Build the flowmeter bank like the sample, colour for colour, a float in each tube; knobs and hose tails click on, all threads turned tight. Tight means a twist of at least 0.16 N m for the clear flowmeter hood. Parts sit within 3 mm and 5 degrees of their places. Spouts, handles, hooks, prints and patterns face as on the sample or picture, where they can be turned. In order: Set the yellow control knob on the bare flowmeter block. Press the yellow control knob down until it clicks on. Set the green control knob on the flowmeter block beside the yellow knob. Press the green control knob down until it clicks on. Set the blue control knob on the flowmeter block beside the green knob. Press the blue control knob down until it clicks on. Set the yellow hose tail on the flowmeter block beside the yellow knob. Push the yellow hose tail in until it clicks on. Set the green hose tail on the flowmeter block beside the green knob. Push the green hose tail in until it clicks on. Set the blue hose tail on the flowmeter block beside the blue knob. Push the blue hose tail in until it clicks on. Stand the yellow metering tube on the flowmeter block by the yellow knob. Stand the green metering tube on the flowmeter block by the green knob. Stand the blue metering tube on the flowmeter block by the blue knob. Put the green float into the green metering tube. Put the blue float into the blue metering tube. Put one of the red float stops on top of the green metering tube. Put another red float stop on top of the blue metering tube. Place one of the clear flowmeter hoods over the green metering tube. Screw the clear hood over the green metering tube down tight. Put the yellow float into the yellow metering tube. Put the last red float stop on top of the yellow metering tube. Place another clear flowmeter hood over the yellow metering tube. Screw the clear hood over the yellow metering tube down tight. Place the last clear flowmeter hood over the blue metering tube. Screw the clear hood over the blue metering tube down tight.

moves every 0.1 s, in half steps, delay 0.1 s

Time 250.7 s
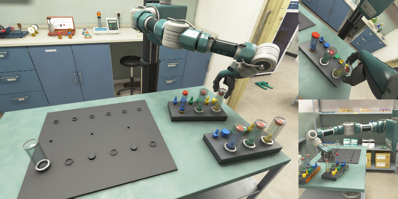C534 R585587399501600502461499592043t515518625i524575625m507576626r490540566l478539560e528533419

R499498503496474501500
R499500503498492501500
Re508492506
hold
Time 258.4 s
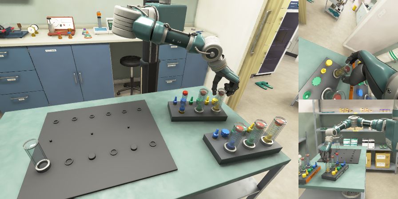C534 R584588398501600500599499512043t515518625i524576626m506576626r490541566l478539560e481523410

R503500503498406501500
R501500504498396501500e585534501
R501500504500392500500
R501498504500390500500
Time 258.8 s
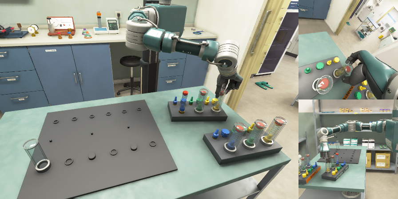C534 R585588399500600500569500572043t515518625i524576626m506576626r490541566l478539560e493533409

R501500504498390501500e628502528
R499502504498388501500
R499500503498388501500
R499502503497400503500
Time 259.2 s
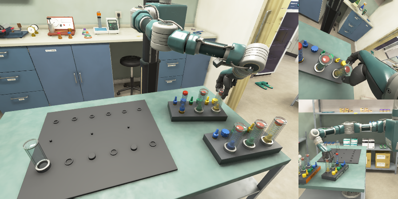C534 R585588399502600501498499600043t515518625i524576626m506576626r490541566l478539560e517534414

R499498503497416503500e588474546
R499498503496438501500
R498494501496466501500
Re516490509
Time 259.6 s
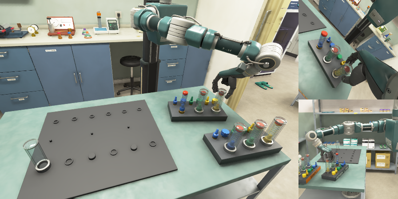C534 R585588399501600501447499585043t515518625i524576626m506576626r490541566l478539560e533531422

hold
hold
hold
R499500503498502501500t500506500i500493500m500495500
R499500503500504500500
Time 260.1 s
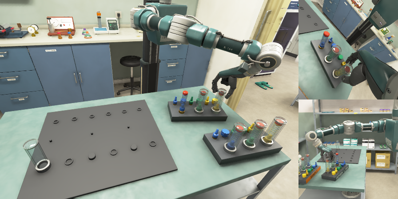C534 R585588399500600501445499584043t515518625i524576626m506576626r490541566l478539560e535530422

R499500504500506500500t500506500i500493500m500494500
R499498504500506500500t500501500i500493500m500494500
R498498505500506500500i500498499m500494499
R498498505500508500500m500494500
